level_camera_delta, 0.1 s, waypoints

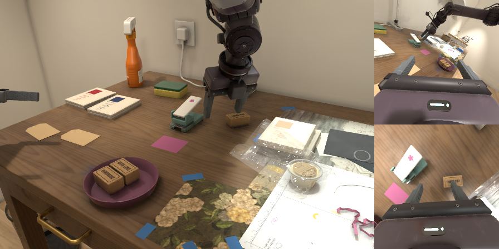R 78 302 674, -12 92 37, 95 0 31, 71. L -357 221 587, 100 7 -5, -2 -36 -93, 110. Camera 1107, -1 45 89, 100 3 0

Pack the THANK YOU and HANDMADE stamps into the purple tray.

R536504513499501501500 L500500500
